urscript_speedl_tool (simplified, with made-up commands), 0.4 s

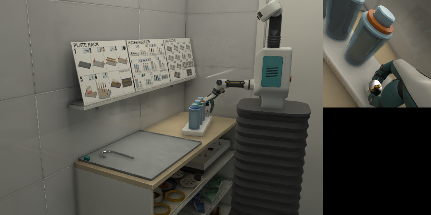R 341 574 2246, 0 100 0, -100 0 -6, 30, tips 15 25 124, 24 70 126, 6 71 125, -10 41 57, -22 41 52. Base. Camera 654, 0 24 97, 100 0 0

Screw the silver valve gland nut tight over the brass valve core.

speedl(in_tool([0.001, 0.003, 0.000, 0.01, 0.00, 1.31]), a=5)
rq_move(214)
set_thumb([0.000, -0.012, 0.003])
set_index([0.001, 0.003, 0.001])
set_middle([0.001, 0.004, 0.001])
set_ring([0.000, 0.000, 0.000])
set_little([0.000, 0.000, 0.000])
set_base([0.000, 0.000, 0.000])
